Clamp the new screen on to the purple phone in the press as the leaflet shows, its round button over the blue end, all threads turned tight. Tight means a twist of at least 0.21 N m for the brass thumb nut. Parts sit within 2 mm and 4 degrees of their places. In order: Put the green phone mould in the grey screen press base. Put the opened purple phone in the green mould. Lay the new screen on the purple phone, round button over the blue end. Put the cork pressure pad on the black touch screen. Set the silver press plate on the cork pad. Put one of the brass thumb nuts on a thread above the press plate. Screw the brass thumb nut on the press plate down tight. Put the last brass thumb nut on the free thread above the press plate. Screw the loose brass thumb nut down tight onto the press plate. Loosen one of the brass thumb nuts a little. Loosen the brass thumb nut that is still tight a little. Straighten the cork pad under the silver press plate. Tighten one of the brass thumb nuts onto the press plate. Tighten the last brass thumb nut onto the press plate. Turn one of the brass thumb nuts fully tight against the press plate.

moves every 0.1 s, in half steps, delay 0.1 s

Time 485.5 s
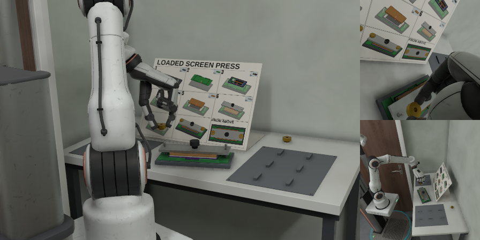C517 R486605596506599485596499529013t522542676i522587678m510564589r486561579l469560572e464505495

R501518496
hold
hold
hold
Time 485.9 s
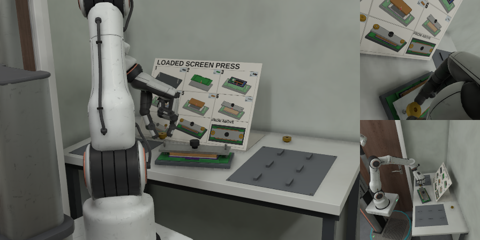C517 R486611595506599485596499529013t523542676i522587678m510564589r486561579l469560572e464506497

R503498499
R507502498502500501500
R509506499
R507508498
R505508497501500498500
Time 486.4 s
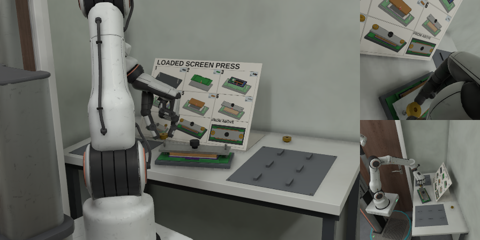C517 R487612595506599485596499529013t523542676i522587678m510564589r486561579l469560572e464506497

R503508497
R501508498
R501510498
R501510498
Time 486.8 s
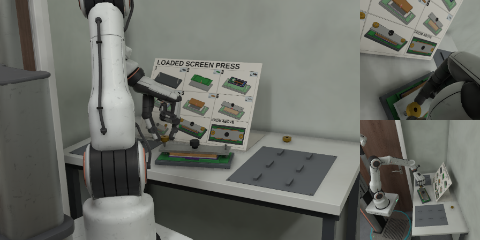C517 R488614595506599486596498529013t523542676i522587678m510564589r486561579l469560572e464506498

R501508498
R501506498
hold
R501500498
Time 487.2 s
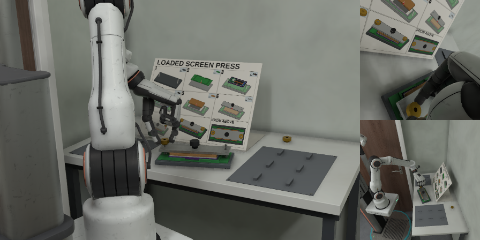C517 R488616595506599485596498529013t523542676i522587678m510564589r486561579l469560572e464506499

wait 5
R500498500t500513497
hold
hold
Rt500512497
Rt500506499i500495499
Rt500499500i500501500
hold
Rt500498500i500501500
Ri500502500
Rt501497500i500503500
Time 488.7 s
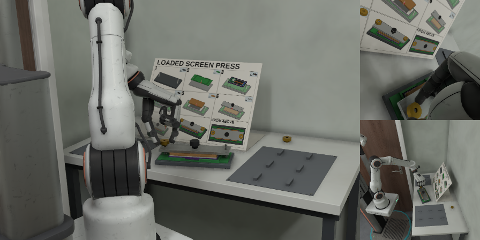C517 R488616596506599486596498529016t521540677i522589678m510564589r486561579l469560572e464506499

Ri500503500
Rt500498500i500504500m500500503r500499502l500499502
Rt499500500m500498507r500498506l501498505
Ri499502500m500496508r500498505l502496506
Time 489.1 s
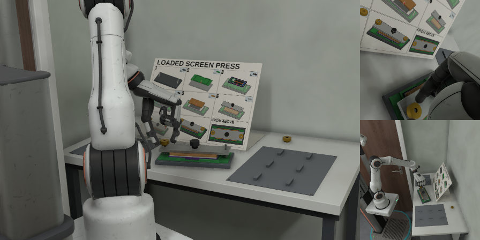C517 R488616596506599486596498529021t522537677i522594678m510563592r486559582l469558574e464506499

R501498496506500500500m499500507r500498509l501499505
R502498494515500501500m499501506l500500505
R500498494521500501500m499501506r500499506l500500504
R497500495522500499500m500499505
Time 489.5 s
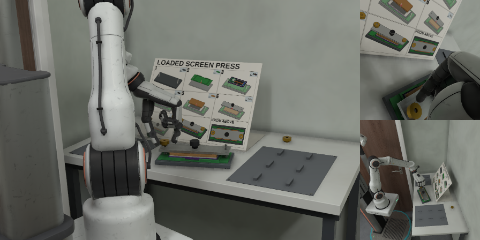C517 R488616596506600493596496529020t521538677i521595678m509562600r486557590l469557581e464505496

R497500495517500499500m500500503r500500503l500500502
Rm500501503l501500502
Rm500501502r500500501
Rl501499501
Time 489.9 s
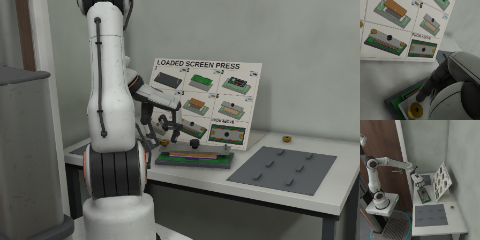C517 R487617596506600502596493529020t521538677i521595678m509562605r486557594l470556584e464504491

Rt500501500i500498500l500499501
Rt500505500i500494500
hold
Rt500505500i500494500
Rt500499500i501494500
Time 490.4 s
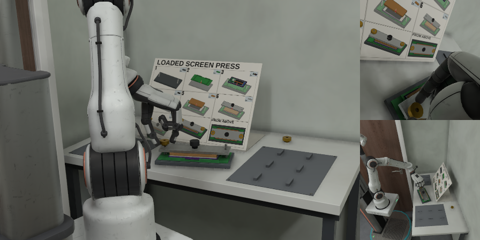C517 R487617596506600502596493529015t521541677i522591678m509562605r486557594l469555584e464504491

Rt500501500i500498500
Rt501506498i501494498m500500499r500500499l501500499
R501498498t501511498i501491497m500499495r500500496l501501496
hold
Rt501510498i501491498m500500495r500500496l501501496
